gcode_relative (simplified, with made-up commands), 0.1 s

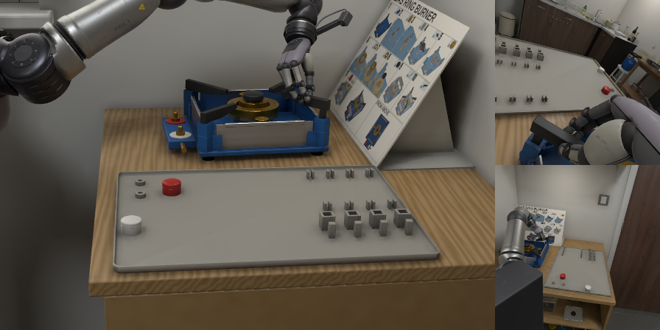R 334 -582 111, -14 -36 -92, -96 29 3, 7, tips 12 28 104, 19 47 106, 5 48 105, -8 36 47. Base. Camera -1128 -1010 549, 88 33 -36, 36 -93 2

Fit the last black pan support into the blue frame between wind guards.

G91 G1 X0.0 Y0.0 Z0.0 A0.0 B0.0 C0.0 S0.0
